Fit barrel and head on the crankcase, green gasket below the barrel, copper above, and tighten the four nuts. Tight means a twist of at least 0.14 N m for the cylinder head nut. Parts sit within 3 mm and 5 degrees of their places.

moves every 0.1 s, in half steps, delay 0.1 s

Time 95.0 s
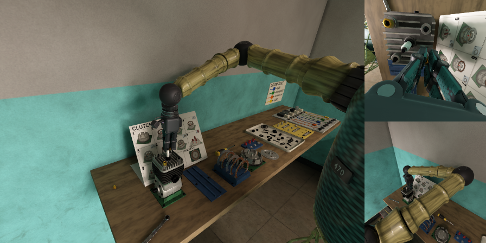C524 R491603411499600500477499597008e579510486

R502508499498602501500
R500508500498602499500
R499508498500602500500e498508501
R498504499500602500500
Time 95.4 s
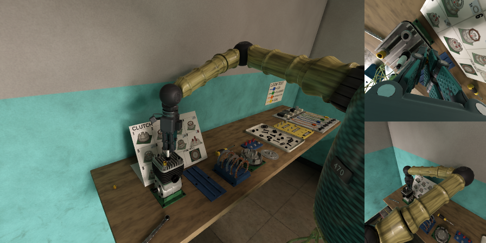C524 R492604411500600499551500586008e579510486

R498500499501602502500
R498500499501602502500
R498500499501602502500
R498500499501602502500e500502500
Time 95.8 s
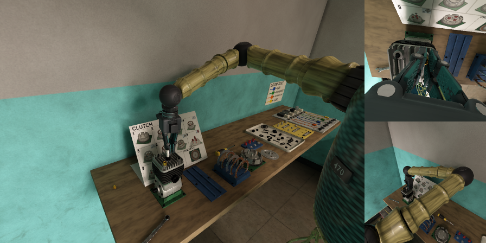C524 R492604411500600500597500525008e579509486

R498500499501602502500
R498500499501602502500
R498500499501602502500e500502500
R498498499501602502500
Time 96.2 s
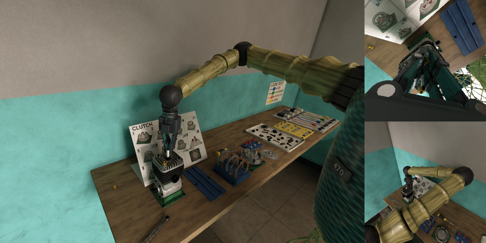C524 R492605411500600500587500450008e579510486

R498498499501602502500
R498498499501602502500
R498498499501602502500e500504500
R498498499501600502500
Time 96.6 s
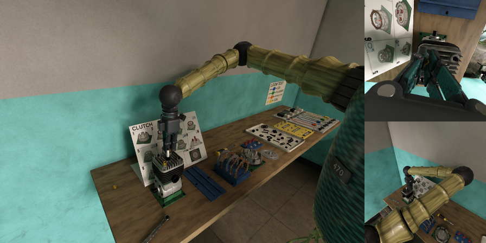C524 R492605411501600500527500404008e579510486

R498498499501602502500
R498498499501602502500
R498498499501602502500e500504500
R498498499501602502500
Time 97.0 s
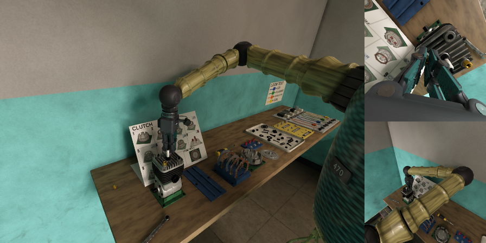C524 R492605411501600500452500412008e579510486

R498498499501602502500
R498498499501602502500
R498498499501602502500e500504500
R498498499501600502500
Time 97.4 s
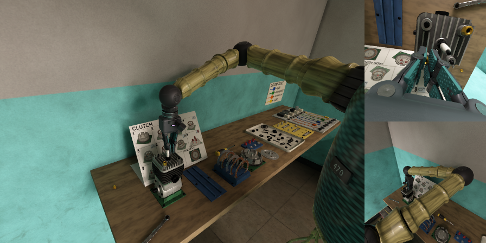C524 R492605411501600500404500472008e579510486

R498498499501600502500
R498498499501590502500
R498498499501570502500
R498498499501542502500e500504500
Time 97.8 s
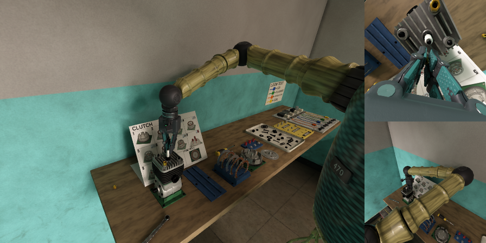C524 R492605411500600500409500541008e579509486

R498498499501520502500
hold
hold
R498498499501498502510
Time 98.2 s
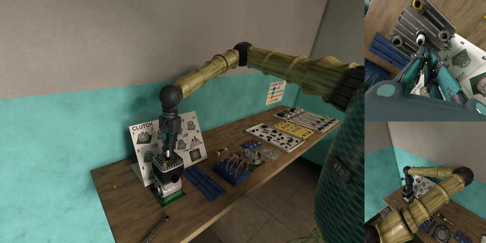C524 R492605411500600500415500553008e579510486

hold
R498498499500500500500
hold
hold
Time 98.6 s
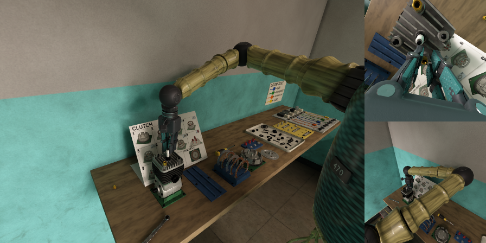C524 R491605411500600500415500553018e579510486

hold
R500498500500496500500
R500496500500462500500
R499494498501422502500
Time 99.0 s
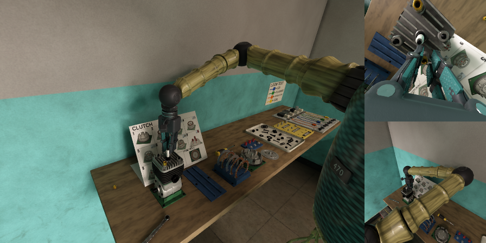C524 R491604411500600500409500542018e579510486

R501492498501402502500e502498499
R501492498502400499500e500502500
R500494500502400499500e500502500
R500496500500400500500
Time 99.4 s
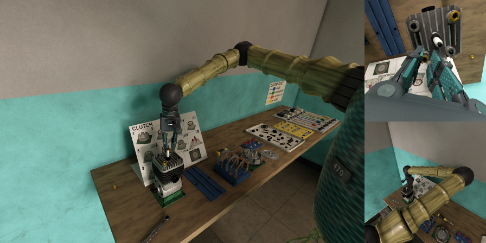C524 R492603411500600500405500468018e579509486

R499498498500400500500
R499498498500400500500e498502499
R499500498502400499500
R500500500502400499500
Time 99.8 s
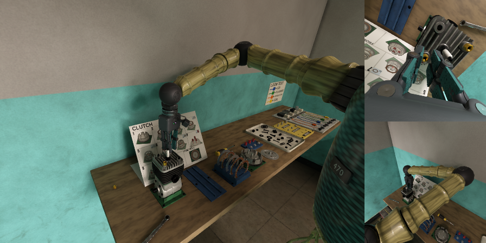C524 R492603411500600500454500411018e579509486

R499500498500400500500e500504500
R501498498500400500500
R502500499500400500500
R500498500500400500500e502500501
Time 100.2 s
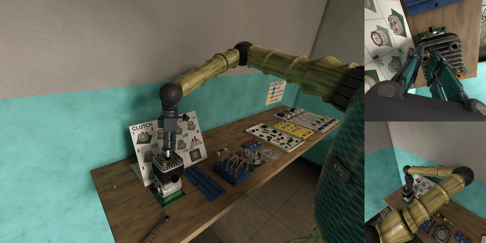C524 R492603411500600500528500404018e579509486

R499500498500400500500
R499500498500400500500
R499500498502400499500e501504502
R499498498502398499500
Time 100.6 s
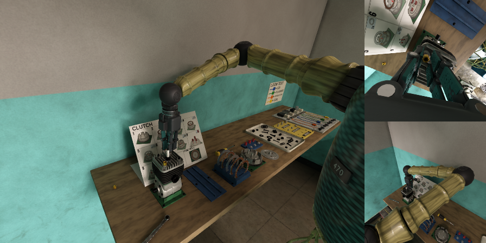C524 R492603411500600500587500450018e579510486

R501500498500400500500
R502500499500400500500
R500498500500400500500e502502501
R499498498502400499500
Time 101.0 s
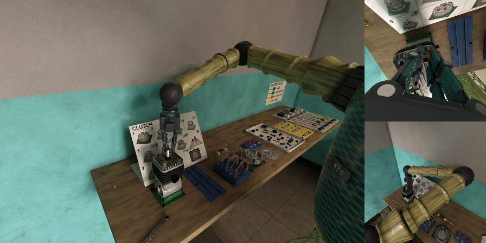C524 R492603411500600500597500525018e579510486

R499500498502400499500
R499500498500402500500e500502500
R501502498500402500500
R502504499500400500500e500504500
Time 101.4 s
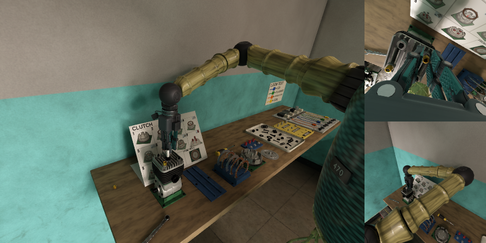C524 R492603411500600500553500585018e579510486

R500506500500412500500
R499506498502436499500
R499506498502460499482
hold
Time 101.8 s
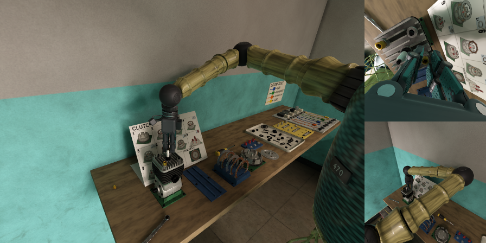C524 R492604411500600500504500600013e579510486

hold
hold
R498500499500500500500
hold
hold
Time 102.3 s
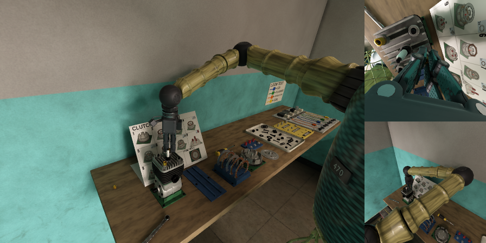C524 R492605411500600500503500600008e579510486

R498500499500542500500e503506503
R498500499501586502500
R498500499499600502500
R498500499498600501500e500504500
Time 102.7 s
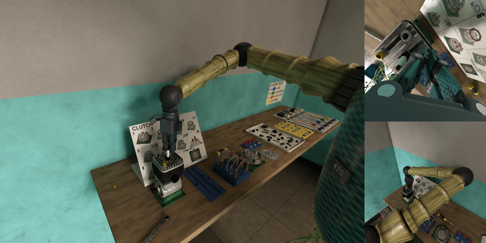C524 R492605411500600500551500586008e579510486

R498500499500602500500
R498500499501602502500
R498500499501600502500e500504500
R498500499498602501500
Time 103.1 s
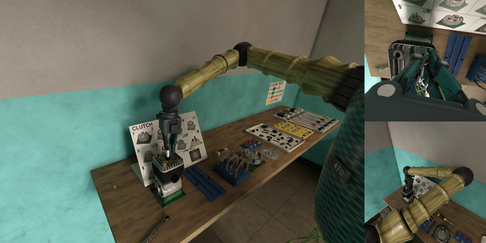C524 R492605411500600500596500527008e579511486

R498500499499602502500
R498500499501604502500
R498500499500602500500e503504503
R498500499501602502500
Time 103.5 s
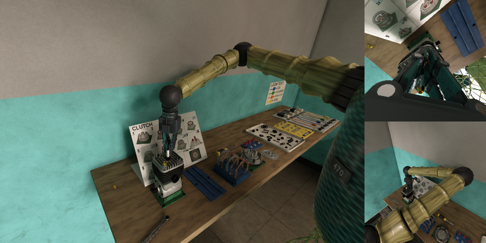C524 R492605411500600500588500453008e579511486

R498500499501602502500
R498500499498600501500
R498500499501602502500e500504500
R498500499501602502500
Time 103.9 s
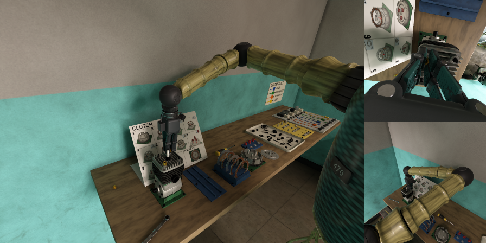C524 R492605411500600500539500408008e579510486

R498500499499602502500
R498500499501604502500
R498500499500604500500e503504503
R498500499499602502500
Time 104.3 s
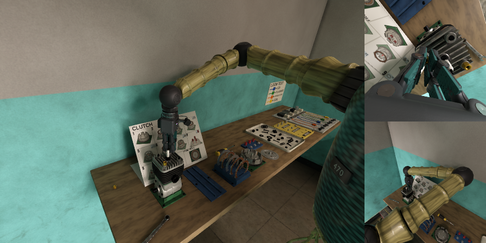C524 R492605411501600500456500410008e579511486

R498500499501602502500
R498500499500602500500
R498500499501602502500e500504500
R498500499501604502500
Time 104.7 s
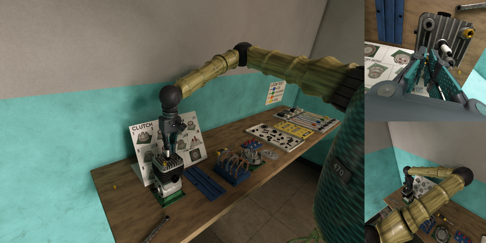C524 R492605411500600500410500457008e579510486

R498500499498600501500
R498500499501602502500
R498500499501588502500e500502500
R498500499500564500510
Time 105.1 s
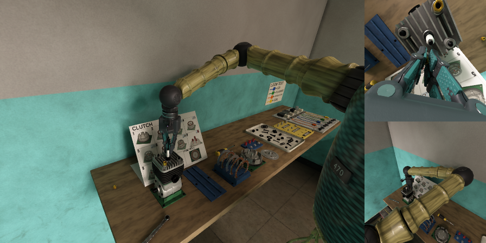C524 R492605411500600500407500537008e579511486

R498498499500538500500
R498498499501516502500
hold
hold
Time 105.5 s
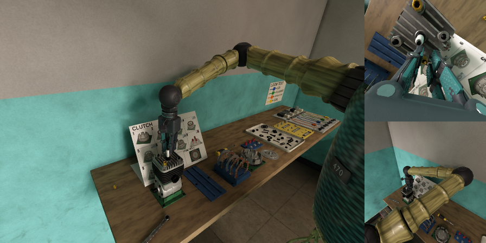C524 R491605411500600500415500552018e579510486

hold
hold
R501496498500458500500
R501494498500416500500e502502501
R499492498500402500500
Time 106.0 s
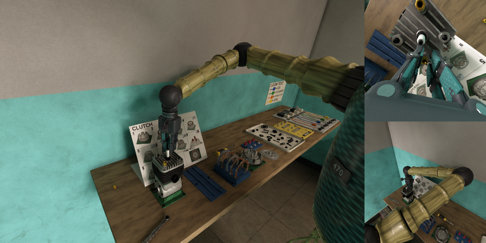C524 R492604411500600500405500532018e579510486

R500492500500400500500
R500494500502400499500e502500501
R499498498502400499500
R501500498500400500500
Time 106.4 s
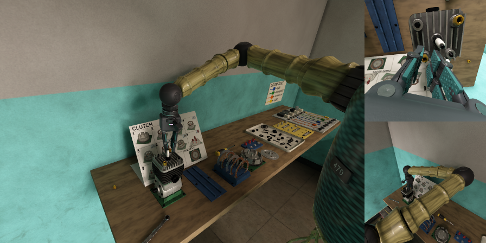C524 R492603411500600500406500466018e579510486

R502498499500400500500e505502503
R500498500500400500500
R500500500502400499500
R499500498502400499500e498500499
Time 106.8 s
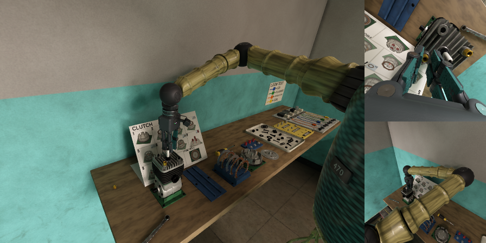C524 R492603411500600500464500407018e579510486

R499500498500400500500
R500500500500400500500
R500498500502400499500e501504502
R499498498502400499500
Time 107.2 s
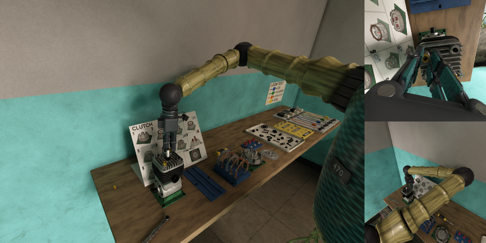C524 R492603411500600500539500408018e579510486

R501500498500400500500
R501500498500400500500
R500500500500400500500e502502501
R500500500502400499500
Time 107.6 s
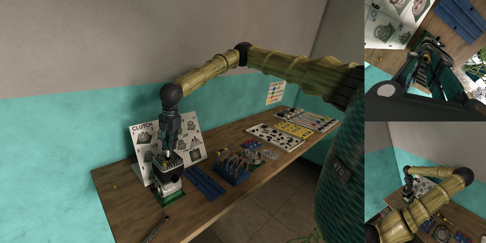C524 R492603411499600500592500461018e580510486

R499500498502400499500
R499498498500402500500e500502500
R499498498500400500500
R502500499502400499500
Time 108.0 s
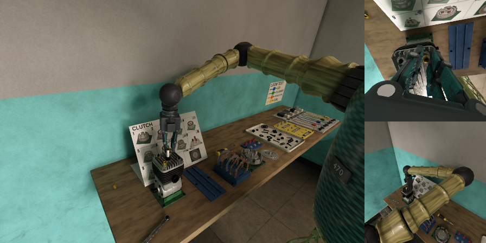C524 R492603411500600500596500527018e579510486

R501500498502400499500e498504499
R499502498500400500500
R500504500500402500500
R500506500502414499500
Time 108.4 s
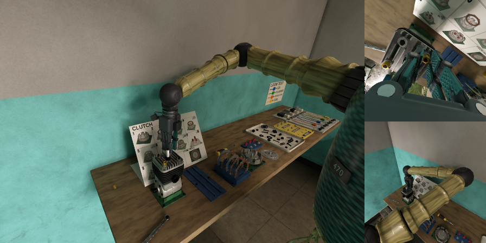C524 R492603411500600500542500591018e579510486

R499508498502438499482
R499506498500464500500e501510502
R499502498500486500500
hold
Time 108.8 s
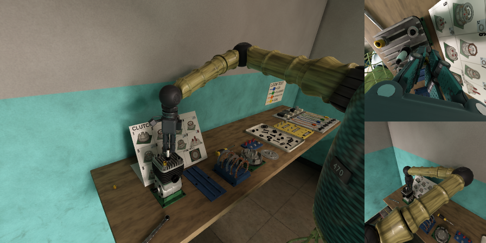C524 R492605411500600500504500600009e579511486

hold
hold
R498500499500544500500
R498500499500586500500
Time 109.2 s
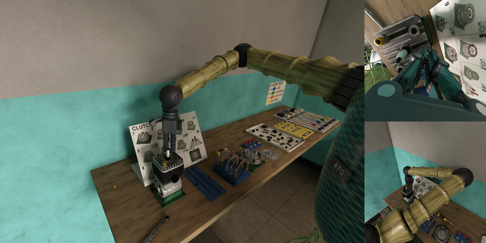C524 R492605411500600500507500600008e579511486

R498500499500600500500
R498500499500602500500e503506503
R498500499501602502500
R498500499499602502500
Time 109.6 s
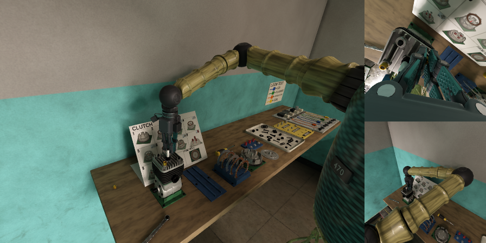C524 R492605411500600500573500568008e579512486

R498500499498602501500
R498500499500604500500
R498500499501602502500e500504500
R498500499501602502500
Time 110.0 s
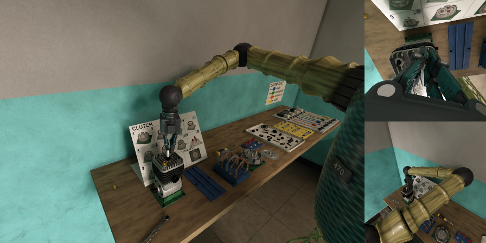C524 R492605411500600500600500498008e579511486

R498500499499602502500
R498500499499602502500
R498500499500602500500e498504499
R498500499500602500500
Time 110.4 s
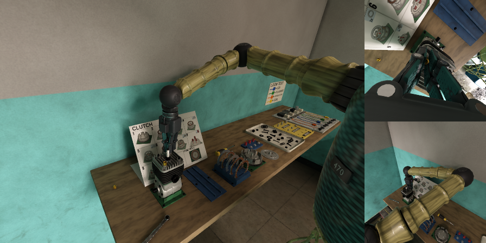C524 R492605411500600500578500437008e579511486

R498500499501604502500
R498500499501604502500e500504500
R498500499501602502500
R498500499501602502500
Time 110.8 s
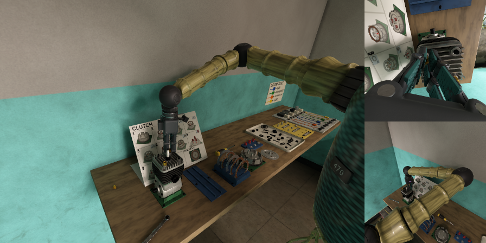C524 R492605411501600500502500400008e579512486

R498500499501602502500
R498500499501602502500e500504500
R498500499501602502500
R498500499501602502500
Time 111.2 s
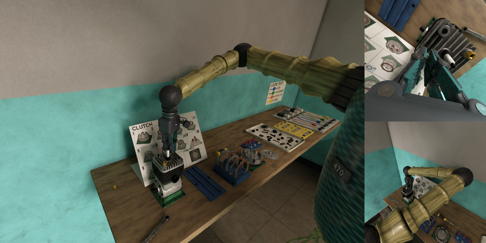C524 R492605411501600500440500420008e579512486

R498500499501602502500e500502500
R498500499501604502500
R498500499501602502500
R498500499501602502500e500504500
